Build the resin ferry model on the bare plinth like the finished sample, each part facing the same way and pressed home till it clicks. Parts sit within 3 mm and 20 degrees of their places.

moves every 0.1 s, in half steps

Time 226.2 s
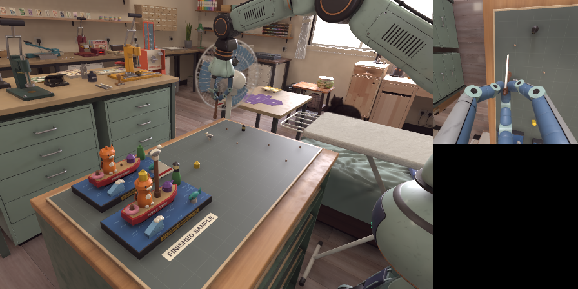C526 R501557488491598520541522412002t500490646i509506646m494503645e571479420

R469496461
R482504479500500500500
Rt501524484i470480474m527486477
hold
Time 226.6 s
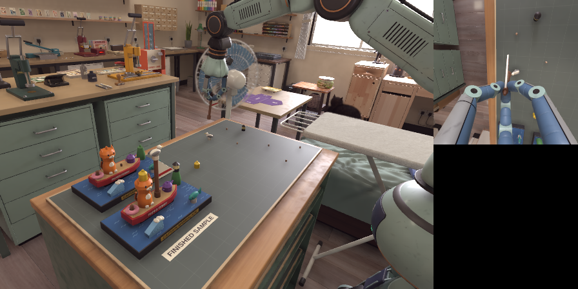C526 R497556483490597520541522412002t500490646i509506646m494504645e569479417

hold
B500501500
B500504500
B500509500
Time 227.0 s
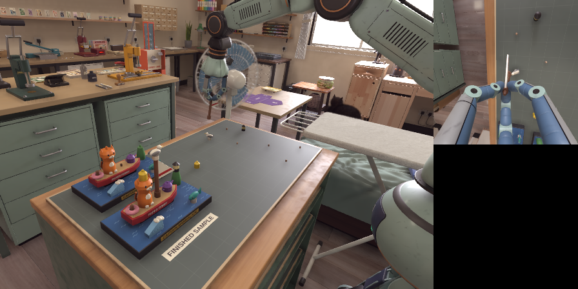C526 R497556482490598520541522412002t500490646i509506646m494504645e569479417

B500513500
B500517500
B500521500
Rt501524484i471479474 B500525500
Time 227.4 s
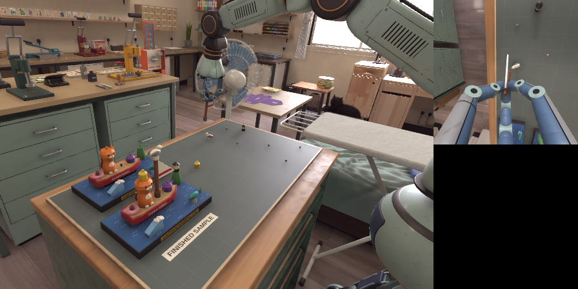C526 R492556477490598520541522412002t500490646i509506646m494504645e565479411

B500528500
B500531500
B499533500
B499535500
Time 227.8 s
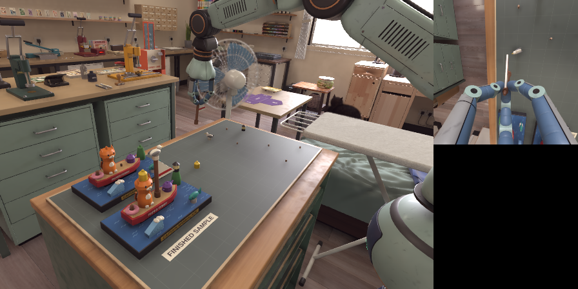C526 R484556466490598520541522412002t500490646i509505646m494504645e557479401

Rt501524484m526486478 B500536500
Rt501524484i470479473 B500537500
Rt501524484 B500538500
Rt501524484 B500538501
